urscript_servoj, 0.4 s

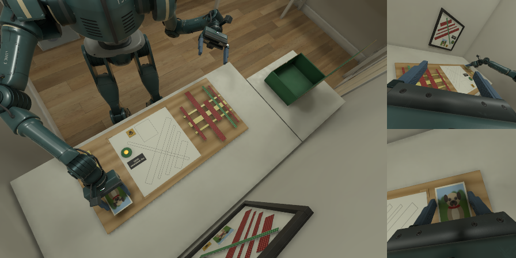R joints 74 29 -82 62 -117 50 24, 701 -189 58, 57 14 -81, 24 -97 0, 75. L joints -26 15 62 139 -76 68 -27, 316 357 241, 89 -45 -7, -42 -87 26, 110. Torso joints 363. Base. Camera 753 -11 802, -27 26 -93, 39 91 15
servoj([1.2888, 0.5076, -1.4252, 1.0798, -2.0395, 0.8678, 0.4250]) # right
rq_move(80) # right
servoj([-0.4480, 0.2614, 1.0814, 2.4285, -1.3300, 1.1858, -0.4752]) # left
rq_move(0) # left
set_torso([0.363])
set_base([0.000, 0.000, 0.0000])

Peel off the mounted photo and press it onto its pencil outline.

servoj([1.2787, 0.5933, -1.4666, 1.5086, -2.2506, 1.0194, 0.8087]) # right
rq_move(86) # right
servoj([-0.4484, 0.2594, 1.0807, 2.4280, -1.3303, 1.1861, -0.4776]) # left
set_base([0.000, 0.000, -0.0001])
